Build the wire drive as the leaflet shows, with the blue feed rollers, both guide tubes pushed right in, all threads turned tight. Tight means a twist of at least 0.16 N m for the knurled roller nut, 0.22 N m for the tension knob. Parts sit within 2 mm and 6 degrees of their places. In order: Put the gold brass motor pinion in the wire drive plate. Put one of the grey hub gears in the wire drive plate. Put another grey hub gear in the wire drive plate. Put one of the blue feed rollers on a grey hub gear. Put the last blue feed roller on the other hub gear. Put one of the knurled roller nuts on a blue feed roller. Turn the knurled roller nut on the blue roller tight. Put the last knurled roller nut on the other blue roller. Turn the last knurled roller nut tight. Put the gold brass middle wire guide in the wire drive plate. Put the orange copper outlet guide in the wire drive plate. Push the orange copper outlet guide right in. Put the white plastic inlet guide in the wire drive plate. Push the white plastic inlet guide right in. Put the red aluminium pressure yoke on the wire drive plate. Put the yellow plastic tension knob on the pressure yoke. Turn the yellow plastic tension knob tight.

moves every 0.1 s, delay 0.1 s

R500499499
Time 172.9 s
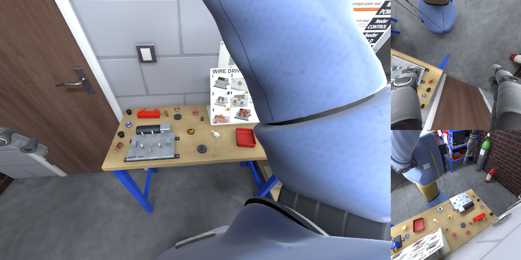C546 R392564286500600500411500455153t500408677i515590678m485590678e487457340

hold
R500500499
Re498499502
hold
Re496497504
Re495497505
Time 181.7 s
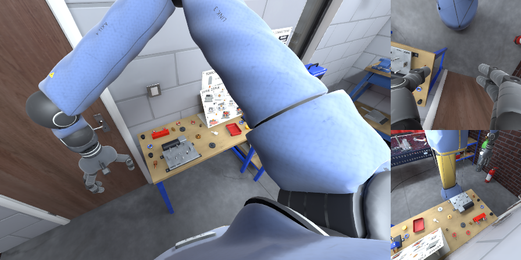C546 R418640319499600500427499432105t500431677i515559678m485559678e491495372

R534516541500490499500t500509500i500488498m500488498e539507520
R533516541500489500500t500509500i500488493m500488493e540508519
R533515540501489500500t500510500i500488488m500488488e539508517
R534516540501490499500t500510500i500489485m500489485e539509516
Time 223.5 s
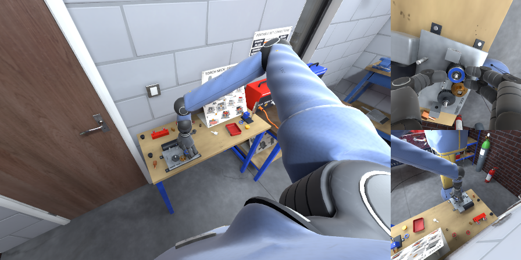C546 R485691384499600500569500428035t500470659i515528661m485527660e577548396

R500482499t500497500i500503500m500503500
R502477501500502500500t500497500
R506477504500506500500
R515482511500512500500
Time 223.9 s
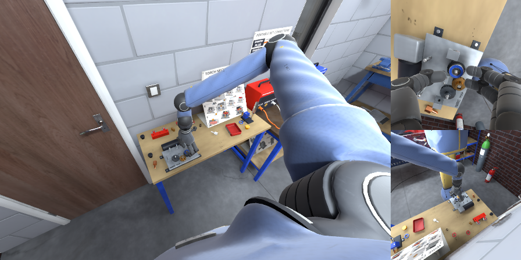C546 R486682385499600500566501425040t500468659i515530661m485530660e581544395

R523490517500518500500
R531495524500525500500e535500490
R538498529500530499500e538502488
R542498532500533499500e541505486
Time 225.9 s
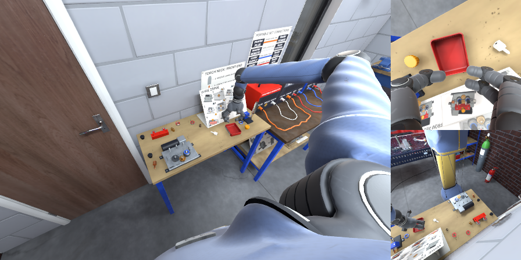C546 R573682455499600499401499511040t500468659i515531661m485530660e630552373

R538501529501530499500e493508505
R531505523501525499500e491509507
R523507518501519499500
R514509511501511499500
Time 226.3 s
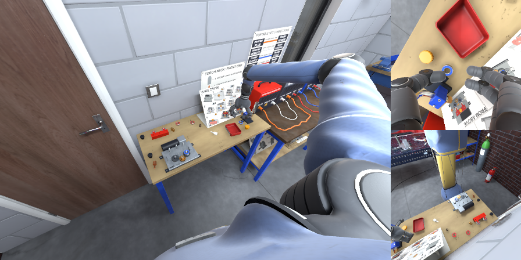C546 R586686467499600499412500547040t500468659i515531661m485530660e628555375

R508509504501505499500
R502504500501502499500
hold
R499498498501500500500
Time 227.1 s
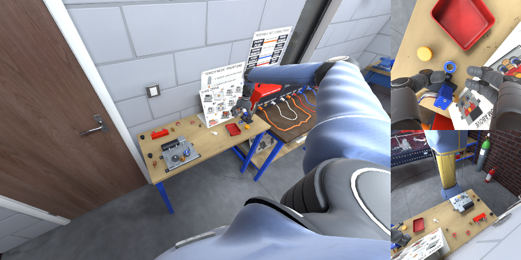C546 R589690468500600500415500552040t500468659i515531661m485530660e627558375

R507515494
R509518493
R507519494
R504517496
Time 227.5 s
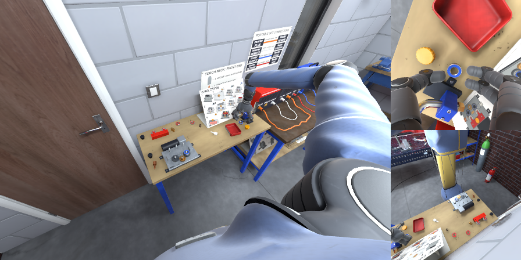C546 R592697466500600500415500552040t500468659i515531661m485530660e628560374

R501512498
R499508499t500506500i500495500m500496500
Rt500507500m500495500
Ri500494500m500495500
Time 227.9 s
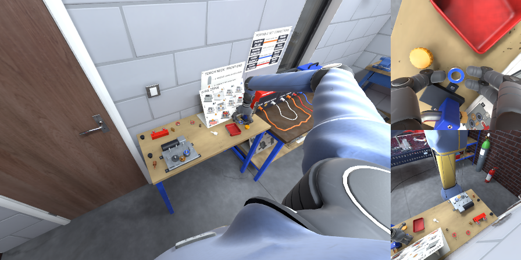C546 R592702466500600500415500552036t500471659i515529661m485529660e627563375

R500498498t500498500i500494500m500495500
Ri500494500m500495500
Rt500498499i500499499m500500499
Rt500506497i500496497m500496498
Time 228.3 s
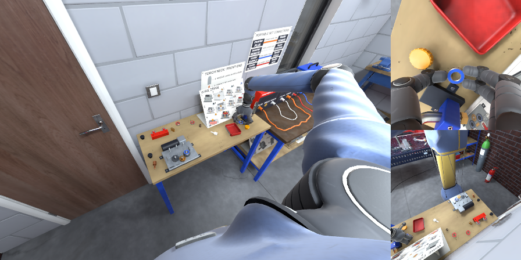C546 R593702466500600500415500552030t500471659i515522661m485523660e627563375

Rt500513494i500492495m500492496
Rt500514494i500490495m500490496
hold
Rt500514494i500488495m500488495
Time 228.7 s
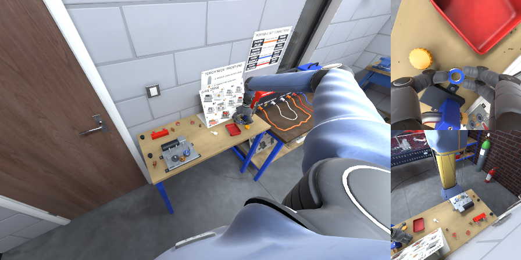C546 R593702466500600500415500552026t500474657i515522659m485523659e627563375

Ri500487495m500487495
Rt500515493m500486494
R500497499i500486494
R500490498
R498482497500499500500t500516492i500486493m500485493
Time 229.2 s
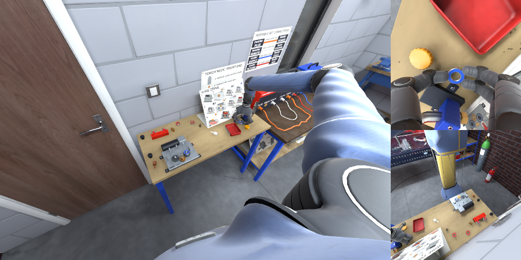C546 R593702466500600500415500552026t500474658i515522660m485523660e627563375

R494473493500495500500e503488499
R488468488500491500500
R480468481500486500500
R472471475500481500500
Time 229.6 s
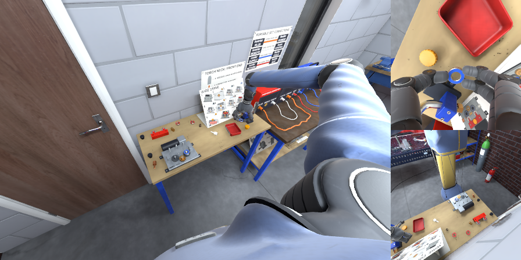C546 R589691463500600501410500544026t500474658i515522660m485523660e632556371

R465478470499479500500
R459484468499479500500e499492501
R457491468499479500500e495494504
R455495468499480500500e493497507
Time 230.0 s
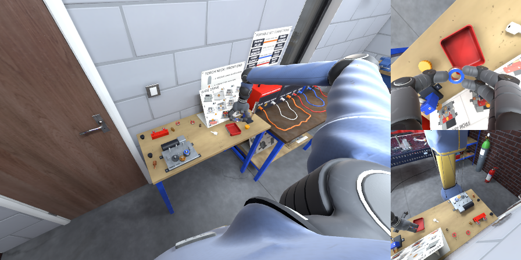C546 R576683452500600501402500518026t500474658i515522660m485523660e635553370

R455498468499481500500e491500508
R455498468499481500500e489499510
R455498468499480500500e486498511
R455496468499480501500e486499510
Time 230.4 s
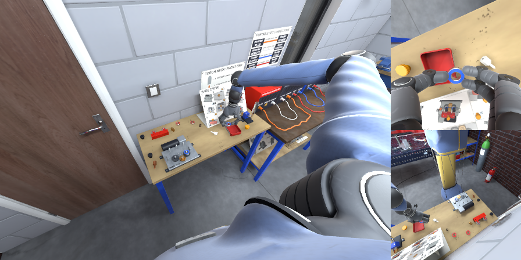C546 R558683439500600501401500489026t500474658i515522660m485523660e632551372

R456496468500480501500e485498510
R456495467500480500500
R455494468500480500500
R455496468499480500500
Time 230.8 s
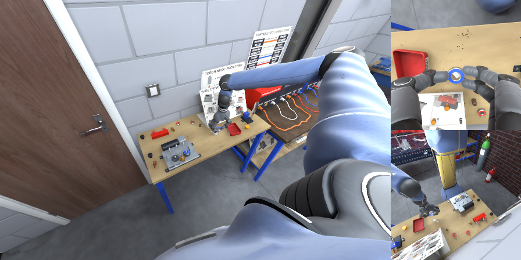C546 R539681425500600501408501460026t500474658i515522660m485523660e625550376

R455496468499480500500e474500515
R455497468499480500500e472497516
R455497468500480501500e470498515
R456497467500480501500e470499514
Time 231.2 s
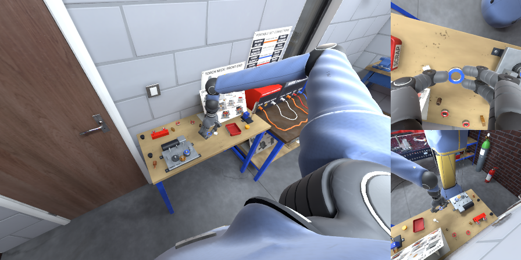C546 R520681412500600501424501435026t500474658i515522660m485523660e614549383

R456497467500480500500e466501515
R455495469500481500500e464500515
R455496468499481500500e460499515
R456498467499480500500e460501513
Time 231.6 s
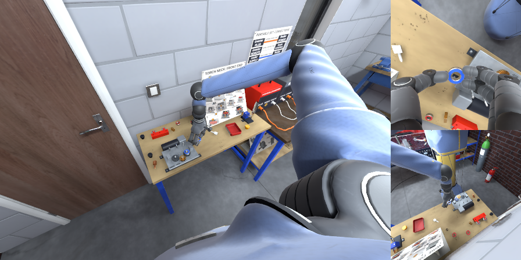C546 R499679397500600501449501414026t500474658i515522660m485523660e594547391

R455497469500480500500e458500513
R457499468500480500500e457502511
R458496470500481501500e457500509
R463501471499483500500e459505507
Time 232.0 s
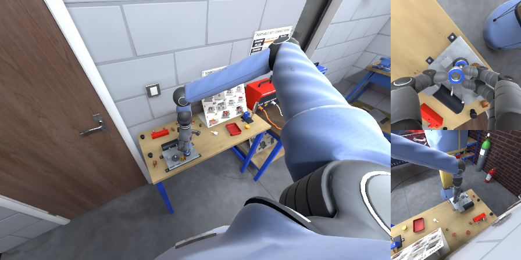C546 R483679386500600502474501404026t500474658i515522660m485523660e580546395

R468501477500486500500e466503506
R476507481500489500500e474506504
R485507489500494501500
R493509494500497501500
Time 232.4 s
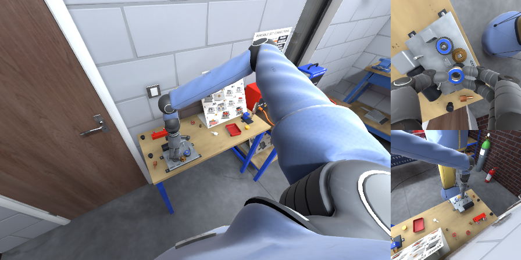C546 R469682375500600501496501400026t500474658i515522660m485523660e562549398

R497503498t500516493m500485491
R499501498
hold
hold
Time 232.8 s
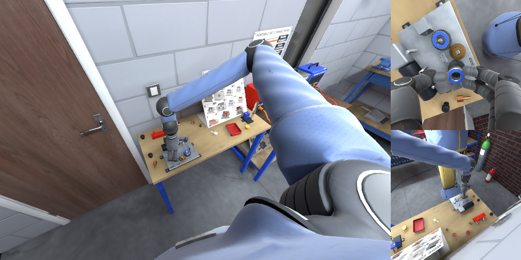C546 R468684374499600501498501400026t500474658i515522660m485523660e562550398

R499500498
R500502497
R500505497
R500506498
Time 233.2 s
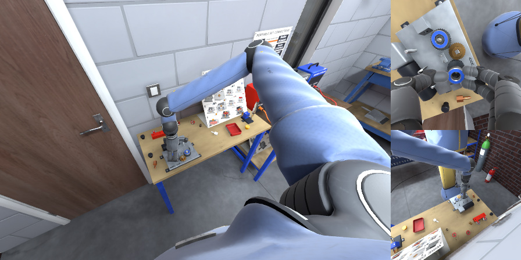C546 R468684374499600501498501400026t500474658i515522660m485523660e562551398

R499507499
R499507499
R500506499
R500505498
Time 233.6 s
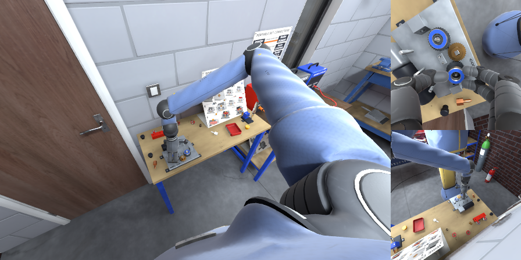C546 R468688374499600501498501400026t500474658i515522660m485523660e561553398

R500505498
R500505499
R499504499
R499502499
